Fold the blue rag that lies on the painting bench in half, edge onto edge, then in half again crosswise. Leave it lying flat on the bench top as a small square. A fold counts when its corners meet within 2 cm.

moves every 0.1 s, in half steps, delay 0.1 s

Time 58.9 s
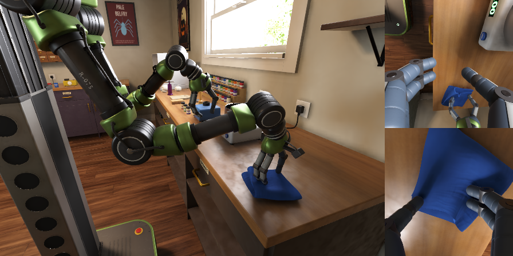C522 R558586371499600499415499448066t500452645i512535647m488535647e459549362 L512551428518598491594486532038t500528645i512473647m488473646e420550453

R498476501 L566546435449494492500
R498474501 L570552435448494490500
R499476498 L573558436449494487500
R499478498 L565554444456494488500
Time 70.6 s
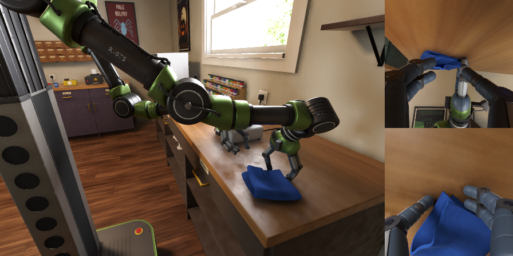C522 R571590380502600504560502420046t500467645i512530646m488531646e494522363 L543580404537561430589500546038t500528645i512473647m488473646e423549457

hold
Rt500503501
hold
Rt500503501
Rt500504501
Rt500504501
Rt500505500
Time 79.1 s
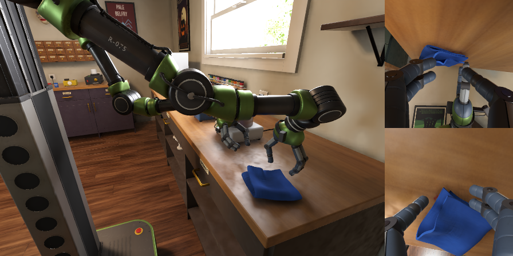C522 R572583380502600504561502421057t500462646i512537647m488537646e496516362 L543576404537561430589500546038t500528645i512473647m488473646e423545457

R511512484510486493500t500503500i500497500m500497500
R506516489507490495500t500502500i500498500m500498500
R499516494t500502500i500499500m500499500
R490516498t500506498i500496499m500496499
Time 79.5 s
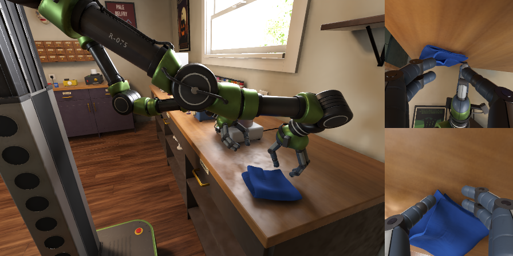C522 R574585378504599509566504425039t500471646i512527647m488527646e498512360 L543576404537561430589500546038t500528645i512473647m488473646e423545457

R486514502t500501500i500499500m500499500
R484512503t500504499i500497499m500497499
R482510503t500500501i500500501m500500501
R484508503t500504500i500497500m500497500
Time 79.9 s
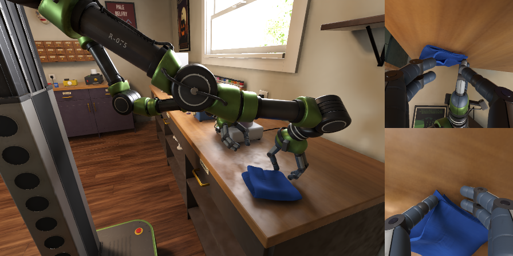C522 R573588377505599510567504426033t500475645i512525646m488525646e497514360 L543576404537561430589500546038t500528645i512473647m488473646e423545457

R484506503t500498501i500500501m500500501
hold
Ri500501500m500501500
R494498501t500498500
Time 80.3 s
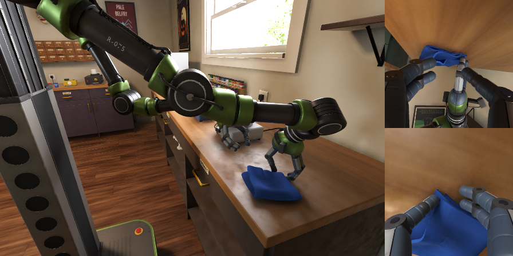C522 R571589378505599510567504426031t500476646i512524647m488524647e495517360 L543576404537561430589500546038t500528645i512473647m488473646e423545457

hold
hold
hold
R493498499499514498500
R490498498501528497500
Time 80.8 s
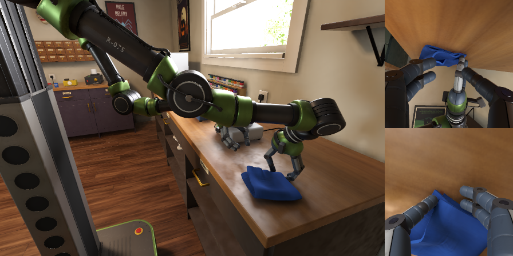C522 R571589378505599510567504426033t500474645i512525647m488525646e495517360 L543576404537561430589500546038t500528645i512473647m488473646e423545457

R490500498504528500500
R492500497508520503500
hold
R497502499
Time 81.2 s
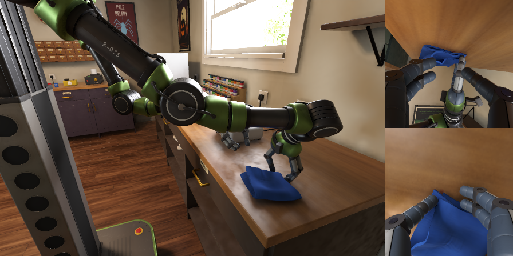C522 R570590377506599511557506418033t500474645i512525647m488525646e491522359 L543576404537561430589500546038t500528645i512473647m488473646e423545457

hold
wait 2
R496500502
R496502502
hold
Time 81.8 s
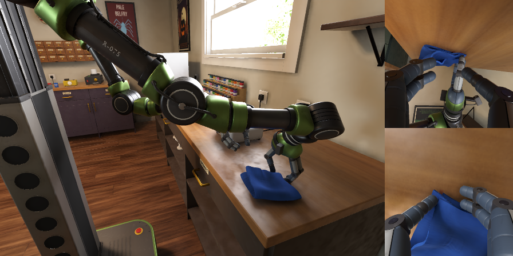C522 R570590377505599512556508417033t500474645i512525647m488524646e492521359 L543576404537561430589500546038t500528645i512473647m488473646e423545457

hold
Rm500501501
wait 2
R500502500502508504500t500501500i500499500m500500501
R506502498504518505500t500504499i500497499m500497499
R507502495507526506500t500508498i500494499m500495499
R507502495506530504500t500509497i500493498m500494498
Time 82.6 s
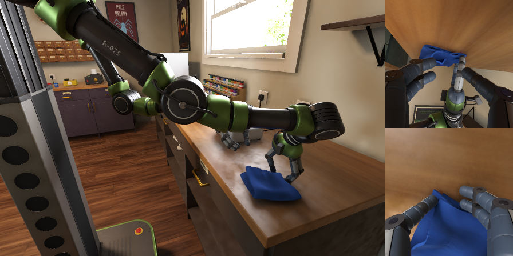C522 R571590377504599513553509416032t500475645i512524646m488524646e492520358 L543576404537561430589500546038t500528645i512473647m488473646e423545457

R505500496505526502500t500507498m500495499
R501500497503522501500t500505499i500496499m500495499
R499498498503514501500i500497500
Rt500503500m500497500
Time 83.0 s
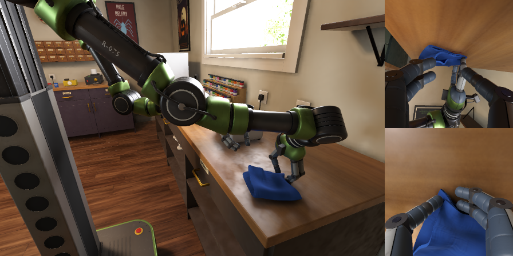C522 R572590376504599515541512410017t500483643i512517645m488518645e491521357 L543576404537561430589500546038t500528645i512473647m488473646e423545457

R498498501t500503500i500497500m500497500
Rt500502500i500498500
Rt500498501i500501501m500500501
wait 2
R498492501t500499501
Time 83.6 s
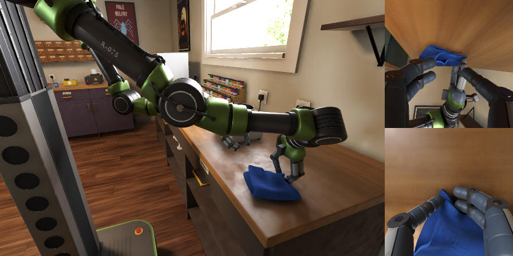C522 R572590376504599516538513408014t500484644i512516646m488515645e491521357 L543576404537561430589500546038t500528645i512473647m488473646e423545457

R498484501t500498501i500502501m500502501
R503474501t500495501i500504501m500505501
R504464500t500494501i500506501m500506501
R507460501
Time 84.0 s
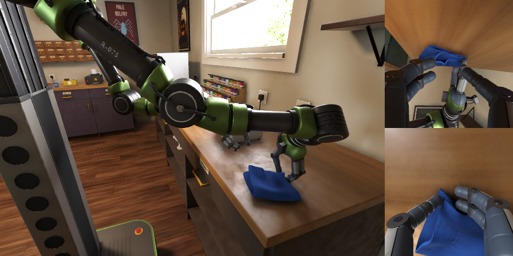C522 R573588376504599516538513408020t500481645i512518646m488518646e491522357 L543576404537561430589500546038t500528645i512473647m488473646e423545457

R507458501
R504470500
hold
hold
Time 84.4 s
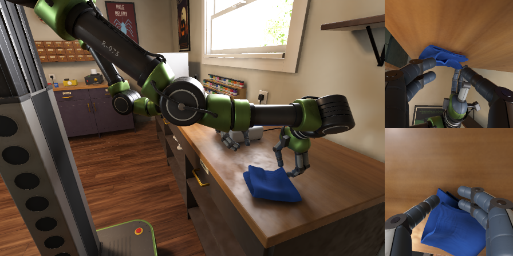C522 R574583376504599516538513408027t500477645i512522647m488522647e492521357 L543576404537561430589500546038t500528645i512473647m488473646e423545457

hold
R496496502
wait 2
R498498501t500499500i500501500m500501500
R509496501t500491500i500509500m500509500
R521496498t500489500i500511500m500511500
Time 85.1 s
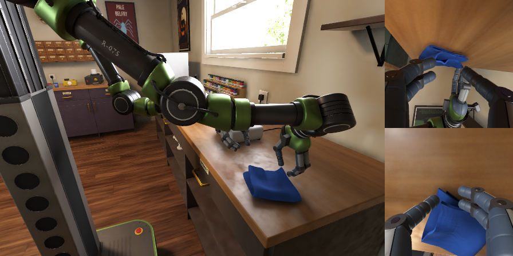C522 R574583376504599516538513408028t500477645i512522647m488522647e492520357 L543576404537561430589500546038t500528645i512473647m488473646e423545457

R532492497
R536490498
R528490499
hold
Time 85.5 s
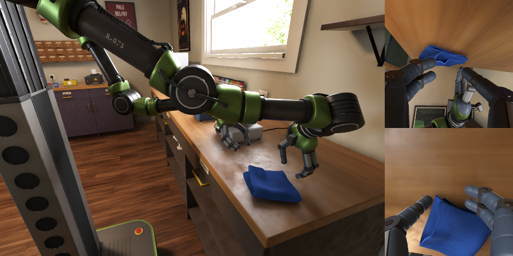C522 R579582375504599516538513408049t500466645i512533647m488532647e497514356 L543576404537561430589500546038t500528645i512473647m488473646e423545457

hold
hold
hold
hold
R498500490498508501500t500492500i500508500m500508500
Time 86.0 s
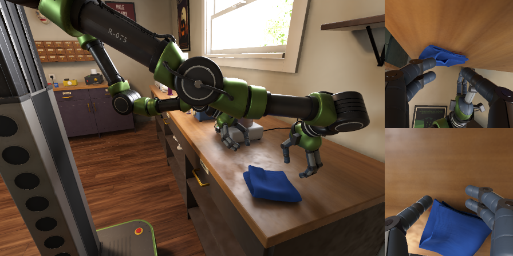C522 R581582375504599516538513408049t500466645i512533647m488533647e500509356 L543576404537561430589500546038t500528645i512473647m488473646e423545457

R500502480496518502500
R503504466493530503500
R506506458491536504500
R507508449490542507500
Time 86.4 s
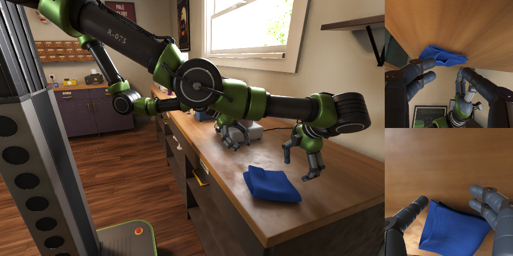C522 R581582373504599514531512406063t500459645i512540647m488539647e499510355 L543576404537561430589500546038t500528645i512473647m488473646e423545457

R509510444490546507500
R510510441490550507500
R510510441490550507500
R510508443489548505500
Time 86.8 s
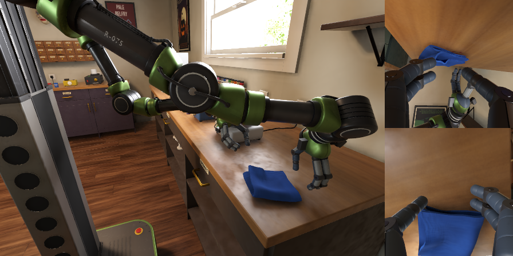C522 R583584364503600508508507401065t500458645i512541647m488540647e498512352 L543576404537561430589500546038t500528645i512473647m488473646e423545457

R508508449489544505500
R508506457491538504500
R505504465493530503500
R502502480496520502500
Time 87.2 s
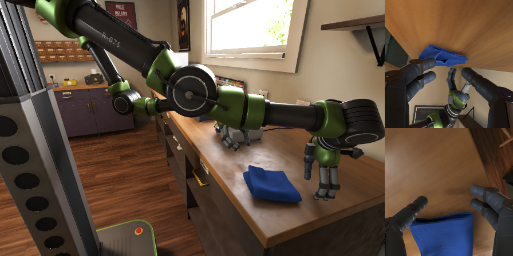C522 R585586356501600502484502401065t500458645i512541647m488540647e497513350 L543576404537561430589500546038t500528645i512473647m488473646e423545457

R500500489
hold
hold
hold
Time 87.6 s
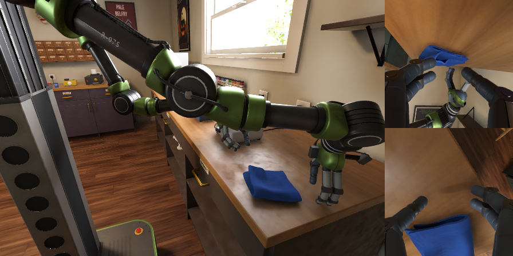C522 R586586353500600500475500403065t500458645i512541647m488540647e497513349 L543576404537561430589500546038t500528645i512473647m488473646e423545457

R494490502498504501500t500504500i500496500m500496500 L500500496501502502500t500505500i500496500m500495500
R493482505498508501500t500512500i500488500m500488500 L502502490502504504500t500513500i500487500m500487500
R491474508498512501500t500512500m500488500 L505506482505508507500t500521500i500479500m500479500
R487468510500516500500t500512500i500488500m500488500 L506508478506510508500t500525500i500474500m500475500
R485462511500520500500t500512500i500487500m500488500 L509510475507510510500t500527500i500472500m500473500
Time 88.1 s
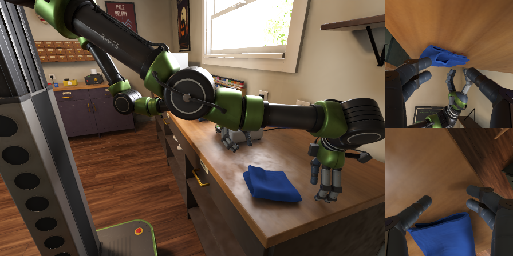C522 R585585353500600499472499404048t500467645i512532647m488532647e496515350 L544576403535563430589501545060t500539645i512462647m488462647e425544457

R482462514500524500500t500512500i500487500m500488500 L510510472507510510500t500522500i500478500m500478500
R477464518500528500500t500503500i500498500m500498500 L511514469507510510500i500486499
R473470523500534500500t500504499i500496499m500496499 L510514467508512509500i500494499
R470476526500538500500t500503500i500495500m500496500 L510516467508512509500
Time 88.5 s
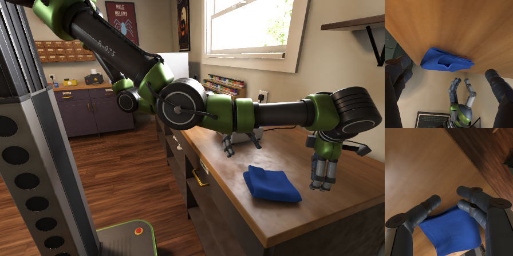C522 R584579355500600500461500408023t500479645i512520647m488520647e490521351 L545578399527567431591504540116t500568646i512434647m488434647e430541454

R466482528500540500500t500502499i500497499m500497499 L508514468508510508500
R467486529500540500500t500504499i500496499m500496499 L509514470508510508500
R465488530500538500500t500502500i500498500m500497500 L507516471508508508500
R464488528500536500500t500501500i500498500m500499500 L509516470508510508500
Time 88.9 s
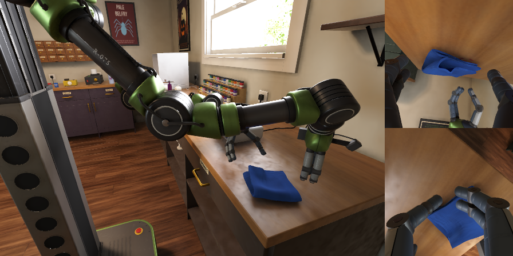C522 R579577359500600500443500418018t500482645i512517646m488517646e483529354 L547581393520571432593507535120t500569646i512432647m488432647e436538451

R465490530500536500500t500503499i500496499m500497499 L508516468508508508500
R465492530500534500500t500501501i500499500m500499500 L508516468508508508500
R464494528500534500500t500501500i500499500 L507516471509508507500
R466494528500530500500t500503499i500497499m500497499 L506516473509508507500
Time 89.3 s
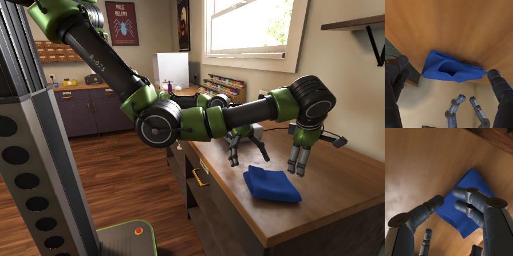C522 R574575363500600500428500430013t500484644i512514646m488515646e476535357 L548584388514574434595510531120t500569646i512432647m488432647e442533448

R467494525500528500500t500501500i500500501m500500501 L504516474509506505500
R475496522500522500500t500499501i500501501 L504512479506504504500
R477498518500518500500 L502510484503504503500
L501506491
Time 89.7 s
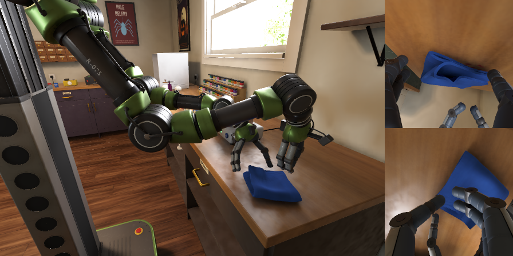C522 R570575367500600500419500442012t500485645i512514647m488515646e471539360 L550587384509577437595512528120t500569646i512432647m488432647e447528444

Ri500501500
hold
hold
hold
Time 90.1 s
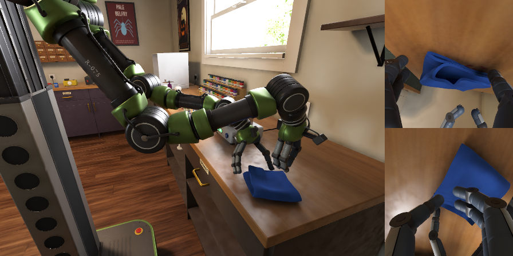C522 R568575368500600500416500446014t500484645i512515647m488515647e469540360 L550588383507578438596512527120t500569646i512432647m488432647e449526443

L499500498
L500504496
L499506494
L499508494
hold
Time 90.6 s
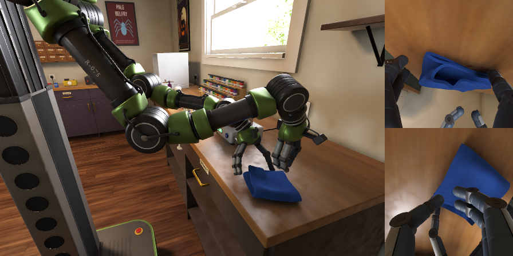C522 R568575368500600500416500446014t500484645i512515647m488515647e469540360 L550589382507578438596512527120t500569646i512432647m488432647e450525443

hold
hold
hold
L498500496
L499500494
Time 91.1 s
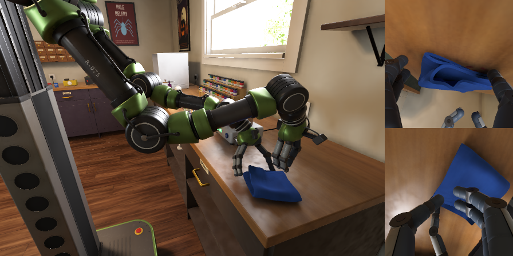C522 R568575368500600500416500446014t500484645i512515647m488515647e469540360 L551590382508578438596512527120t500569646i512432647m488432647e450524442

L502498488t500499500
L502498488501500502500
L503498486
L503498486
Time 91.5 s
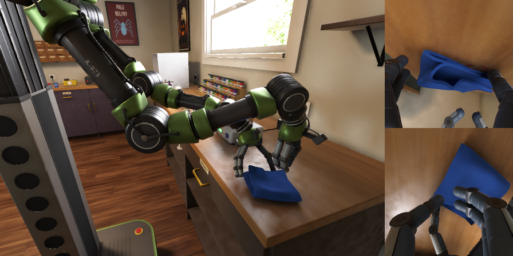C522 R568575368500600500416500446014t500484645i512515647m488515647e469540360 L551590380508578438596512527120t500569645i512432647m488432647e451523441

L503500486
L502500488
hold
L498498496
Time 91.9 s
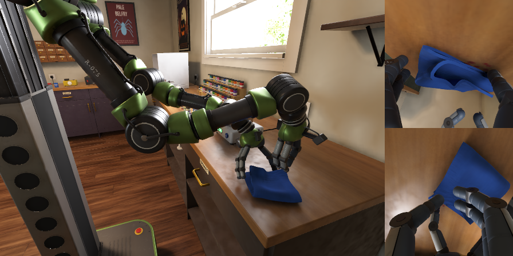C522 R568575368500600500416500446014t500484645i512515647m488515647e469540360 L552590378508578438596512527120t500569645i512432647m488432647e453520440

hold
hold
R493508518
R491520534
R488530542
